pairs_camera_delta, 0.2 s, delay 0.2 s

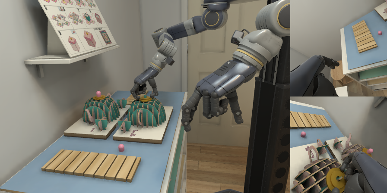R 0 11 943, 5 95 30, -96 12 -23, 27, tips 16 17 107, 16 76 107, 6 43 74, -10 39 63, -21 39 58. L 150 55 478, 6 94 33, 99 -9 7, 96, tips 15 12 123, 24 -105 125, 6 -106 126, -10 -40 66, -21 -39 60. Base. Camera 436, -6 -95 -32

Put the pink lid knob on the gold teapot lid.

R: position x=-4 y=-15 z=-14 rotation rx=+0.0 ry=-0.9 rz=-0.4 grip=-5 thumb thumb_x=+0 thumb_y=+4 thumb_z=-1 index index_x=+0 index_y=-3 index_z=+0 middle middle_x=+0 middle_y=+0 middle_z=+0 ring ring_x=+0 ring_y=+1 ring_z=+2 little little_x=+1 little_y=-1 little_z=+1 | L: position x=+0 y=+0 z=+0 thumb thumb_x=+0 thumb_y=+0 thumb_z=+0 index index_x=+0 index_y=-1 index_z=+0 middle middle_x=+0 middle_y=+0 middle_z=+0 ring ring_x=+0 ring_y=+0 ring_z=+0 little little_x=+0 little_y=+0 little_z=+0 | base forward=+0 left=+0 turn_left=+0.0
